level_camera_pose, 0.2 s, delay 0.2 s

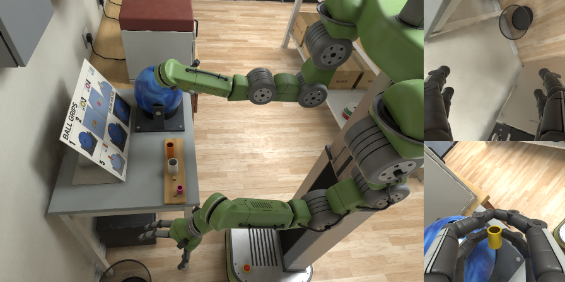R -23 713 897, 26 67 69, 73 33 -60, 0, tips 18 -6 143, 18 6 142, -18 17 147, -18 -17 147. L -69 843 281, -57 82 -8, 78 49 -39, 126, tips 18 74 147, 18 -74 147, -18 -74 147, -18 74 147. Camera 933, 7 77 64, 100 -9 0
R494678474526567569573533440000t500500500i500500500m500500500r500500500 L483711320443582492578549461126t500500500i500500500m500500500r500500500

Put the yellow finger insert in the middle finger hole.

R490672493540555574558547434007t500495502i500505503m500493498r500507498
